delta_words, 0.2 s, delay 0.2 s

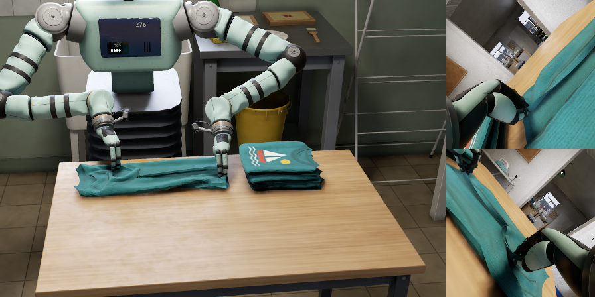R -293 912 1649, 10 96 -27, 34 -29 -90, 0, tips 13 38 102, 17 46 105, 3 46 104. L 12 919 1626, 5 94 -34, -12 34 93, 0, tips 12 -36 103, 17 -47 105, 4 -44 103. Base. Camera 941, 1 46 89, 100 -2 0

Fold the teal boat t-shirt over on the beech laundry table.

R left 1 away 11 tipaway 3 tipleft 1t501508496i500492497m500497499 L left 1 away 8 tipaway 5 tipleft 1t502490496i500510496m500500500 B500500500
